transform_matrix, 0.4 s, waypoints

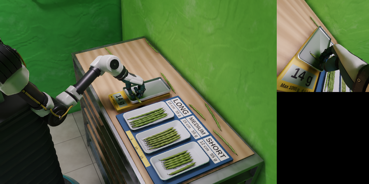R 510 -295 61, -9 -18 -98, 89 -46 0, 8, tips 15 36 125, 24 59 126, 7 58 126, -10 41 66, -22 39 59. Base. Camera -281 -968 966, 59 49 -65, 64 -77 0
matrix: 0.449 0.889 -0.092 0.510 0.870 -0.458 -0.180 -0.295 -0.202 0.001 -0.979 0.061; gripper: 0.008; thumb: 0.015 0.036 0.125; index: 0.024 0.059 0.126; middle: 0.007 0.058 0.126; ring: -0.010 0.041 0.066; little: -0.022 0.039 0.059
base: 0.000 0.000 0.000

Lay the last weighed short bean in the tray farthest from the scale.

matrix: 0.434 0.897 -0.090 0.508 0.878 -0.443 -0.181 -0.299 -0.202 -0.001 -0.979 0.068; gripper: 0.000; thumb: 0.015 0.041 0.123; index: 0.023 0.057 0.125; middle: 0.007 0.054 0.124; ring: -0.010 0.041 0.064; little: -0.021 0.039 0.057
